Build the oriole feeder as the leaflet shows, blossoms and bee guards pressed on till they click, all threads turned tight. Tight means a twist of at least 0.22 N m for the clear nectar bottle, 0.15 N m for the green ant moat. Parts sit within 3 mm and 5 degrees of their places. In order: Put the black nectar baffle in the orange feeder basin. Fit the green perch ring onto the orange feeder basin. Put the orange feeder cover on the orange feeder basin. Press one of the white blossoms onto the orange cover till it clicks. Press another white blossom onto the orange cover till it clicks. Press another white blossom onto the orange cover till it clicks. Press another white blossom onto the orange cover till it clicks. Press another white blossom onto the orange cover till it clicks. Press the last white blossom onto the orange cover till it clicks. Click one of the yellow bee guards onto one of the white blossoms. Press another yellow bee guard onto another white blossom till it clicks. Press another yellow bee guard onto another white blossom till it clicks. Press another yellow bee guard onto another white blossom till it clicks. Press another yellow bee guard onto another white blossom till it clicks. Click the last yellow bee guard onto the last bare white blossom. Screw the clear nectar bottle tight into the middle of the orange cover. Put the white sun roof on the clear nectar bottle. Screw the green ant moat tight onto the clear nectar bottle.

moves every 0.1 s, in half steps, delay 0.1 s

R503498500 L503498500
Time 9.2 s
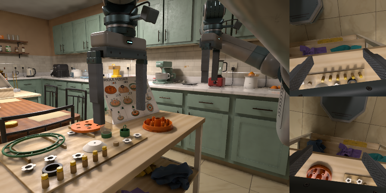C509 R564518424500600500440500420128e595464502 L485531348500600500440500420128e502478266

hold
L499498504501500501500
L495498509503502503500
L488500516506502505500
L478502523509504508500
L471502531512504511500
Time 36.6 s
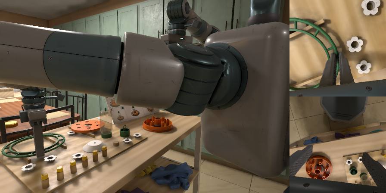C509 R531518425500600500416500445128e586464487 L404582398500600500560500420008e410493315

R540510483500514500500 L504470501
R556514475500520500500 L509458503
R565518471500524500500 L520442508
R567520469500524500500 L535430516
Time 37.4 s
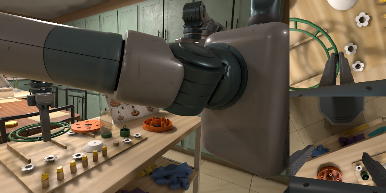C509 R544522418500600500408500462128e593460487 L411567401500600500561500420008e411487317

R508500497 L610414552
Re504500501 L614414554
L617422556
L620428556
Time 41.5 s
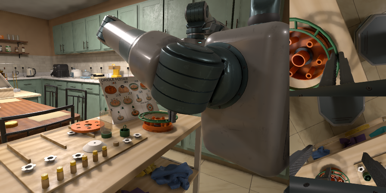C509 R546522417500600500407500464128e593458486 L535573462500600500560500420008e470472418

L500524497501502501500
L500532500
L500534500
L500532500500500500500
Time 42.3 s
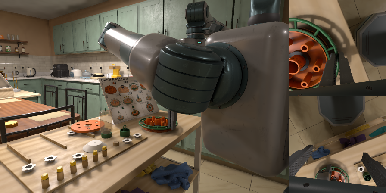C509 R546522417500600500407500464128e593458486 L535582463500600500560500420008e471477420

L500520497
L500512497
hold
hold
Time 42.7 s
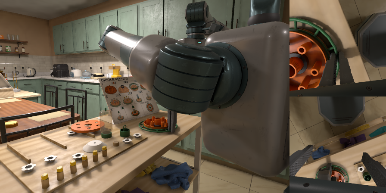C509 R546522417500600500407500464128e593458486 L534585463500600500560500420008e471479421

L500502497500500500510
L500502497500500500505e504500501
hold
hold
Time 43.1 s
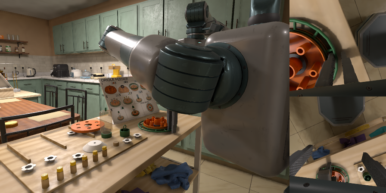C509 R546523417500600500407500464128e593459486 L534586463500600500560500420013e471480421

hold
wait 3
L500492497
L500484497
L500472497
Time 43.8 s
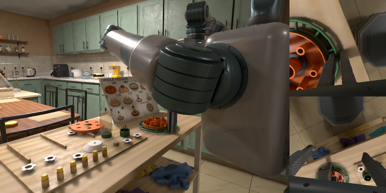C509 R546522417500600500407500464128e594459486 L534586463500600500560500420013e472479421

L500460497
L499442499
L496428499500500500503
L483420501
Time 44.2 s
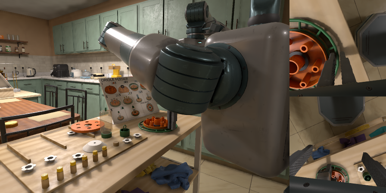C509 R546522417500600500407500464128e594459486 L534580463500600500560500420013e471476420

L466422501501502499508
L442430504503502497500
R499500499 L418442506503504494507
R492504503499504499500 L393458507504504493500e416494441
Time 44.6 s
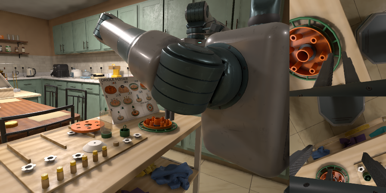C509 R546522417500600500407500464128e594459486 L530568463500600501560500420021e467470415

R482508508499508499500 L373472510504504493507
R464516518496516499500 L362482511505504494500
R447524530496522499495 L358486512507506493507
R425536545493532499500e484544518 L355486513507506493500
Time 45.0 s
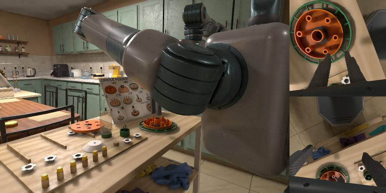C509 R544524419501600499406500467128e593460487 L512563465505600503558500418035e452469405

R406544557493540499497e478550518 L355488513507506493508
R393552565492546500500e474554517 L355488513504504493500
R387556569492548500497e468558514 L355488513504504493507
R382558571492550500500e465556511 L355486513505504494500
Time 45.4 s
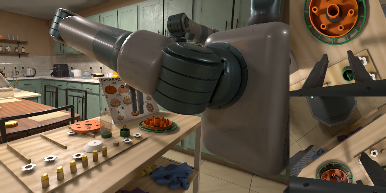C509 R530530427501600494401501487120e590468490 L488561468509599506555500416050e438474394

R381558572490550502497e462558509 L356488511507506493507
R380558574492550503500e461552504 L356490508507506493500
R380556574492552503497 L357494504505506491508
R380556574492552506500 L358502497504504493500
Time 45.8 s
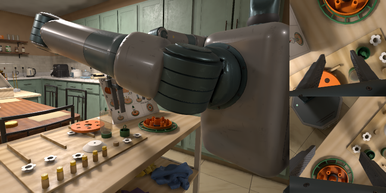C509 R511540439500599488401501514114e584476491 L465559470514599508552500415064e429479384

R380556574492552506497 L361510491505504494507
R380556574492550506500 L363518480505504494500
R378558575492550506497 L365526473507504493507
R378556575492552509500 L366532465505504491500e475544466
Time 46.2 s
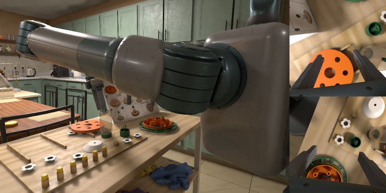C509 R492549451494599484409501541108e576484490 L442560470519598511550500413079e423486378

R378556575493552510496 L368536462505506491506
R378556575493552510500 L377538462
R380554577493550510500 L388538465504504496503
R381554575493550510500 L408536469504504496500
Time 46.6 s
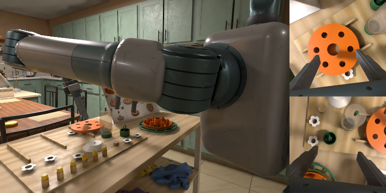C509 R472558463486597482424501565101e566493487 L420566464525596513548499412092e419493372

R385554574496548510496 L428530477
R399550565497544509500 L453524483501502499500
R417546554499536510500 L474514490
R441536538499526507500 L491508495
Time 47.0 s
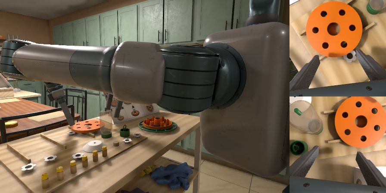C509 R454568475478596483443502582097e554501481 L407572461527595514546500411095e418499371

R461528524500518506500
R479514514 L501498499
R492506506
hold
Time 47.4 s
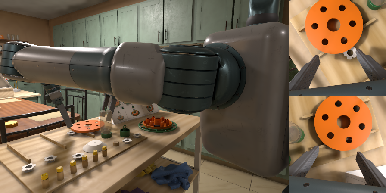C509 R446573480474595485454501589097e548505477 L405573460527595514546500411095e418500371

hold
hold
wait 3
R506496500 L507496501
hold
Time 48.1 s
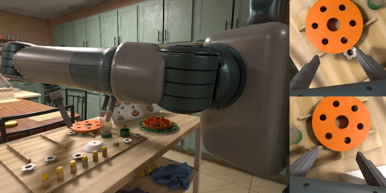C509 R445573480473595486454500589097e548505477 L405573460527595514546500411095e418500371

hold
hold
hold
R504502498 L504502498
R504510498 L504510498
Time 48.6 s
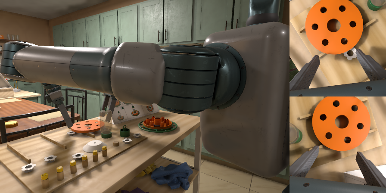C509 R445573481473595486454500589097e548505477 L406573460527595514546500411095e418500371

R506522500 L504522498
R503532500 L504532498
R501534499 L506536500
R498532496 L507532501
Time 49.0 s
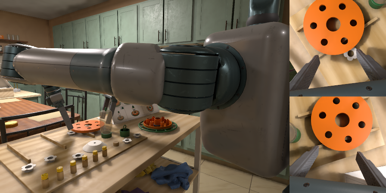C509 R445577481473595486454500589097e548507477 L406577460527595514546500411095e418501371

R493522493 L513522504
R490512490 L519510506
R487502491 L520502508
R488498492 L519498506
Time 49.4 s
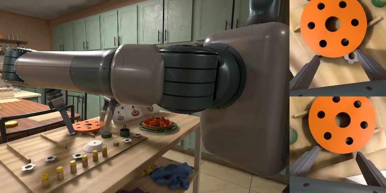C509 R444581480473595486454501589097e547510476 L408581461527595514546500411095e418504371

hold
R493500493500502503500
hold
hold
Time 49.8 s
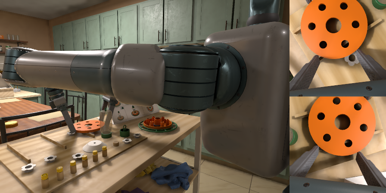C509 R443581480474595485453501588097e545510474 L408581462526595514546500411095e418503372

hold
R494496495 L510496501
R494490495 L510492501
R497480494 L513480504
R503468497 L517468505
R513450501 L529450507
R526438505 L539438511
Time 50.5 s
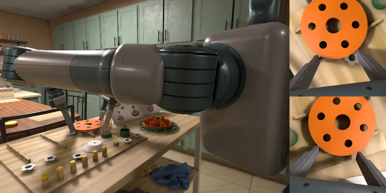C509 R443579480474595486454501589097e545509475 L408579462526596514546500411096e418502371

R537426510 L550428517
R547420514 L562420522e512460517
R557414518 L570414524e515454519
R563412517e559446536 L577412525e518450519
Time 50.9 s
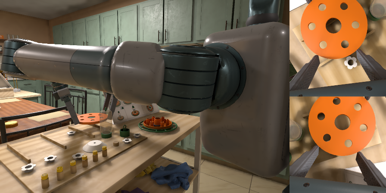C509 R448569481473595486454500589097e551503479 L414569464526596514546500411096e418497372

R567414519 L583416525
R570422519 L584422524
R576438516 L590440524
R583458514 L596458520
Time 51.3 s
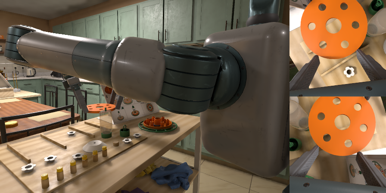C509 R459556485473595486454500589097e562494486 L424556467526596514546500411096e421488373

R591480511 L603480519
R597500508 L611500516
R601514506 L615514514501502496500
R605524505 L617522513
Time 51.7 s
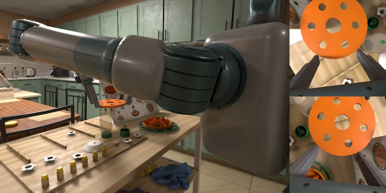C509 R473552488473595486454500589097e577491492 L438552470526596514546500411096e422485375

R606528503 L618528511e515502531
R606532503 L618530511
R606532503 L619530510
R606532503 L619530510
